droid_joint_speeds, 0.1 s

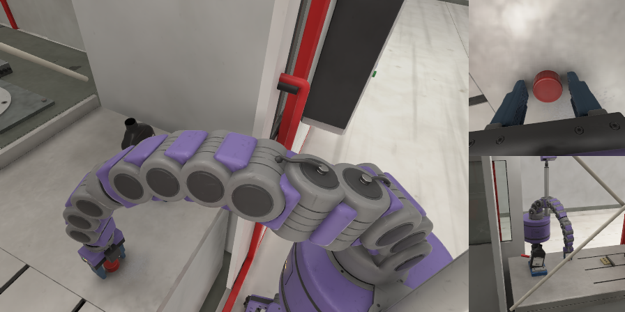R joints -42 25 18 13 -11 16 -160, 611 208 916, 0 0 -100, -9 -100 0, 58. Torso joints 247. Base. Camera 214 417 1697, 24 -68 -69, -91 -41 9

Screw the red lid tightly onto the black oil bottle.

[0.00, 0.00, -0.01, -0.01, 0.00, 0.01, 0.01, 0.81, 0.000, 0.000, 0.000, 0.00]
